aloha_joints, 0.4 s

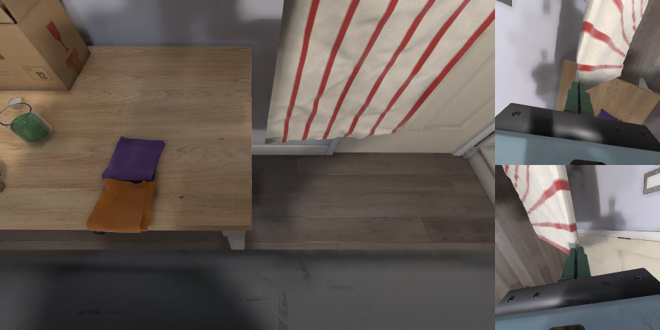R joints 122 60 -61 93 79 -94 -60, 575 -395 1236, 59 5 -80, 80 -1 59, 2. L joints 135 -1 -78 72 72 -94 -19, 572 -75 1235, 61 -6 -79, -80 0 -61, 2. Torso joints 439. Base. Head 0 58. Camera 165 0 1335, 53 0 -85, 0 -100 0
[2.352, -0.017, -1.361, 1.265, 1.265, -1.632, -0.339, 0.02, 2.130, 1.051, -1.064, 1.628, 1.385, -1.641, -1.054, 0.02, 0.439, 0.000, 0.000, 0.000, -0.001, 1.018]

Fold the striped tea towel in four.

[2.335, -0.011, -1.349, 1.317, 1.280, -1.673, -0.217, 0.00, 2.116, 1.020, -1.080, 1.584, 1.378, -1.633, -1.146, 0.00, 0.439, 0.000, 0.000, 0.000, -0.001, 1.018]
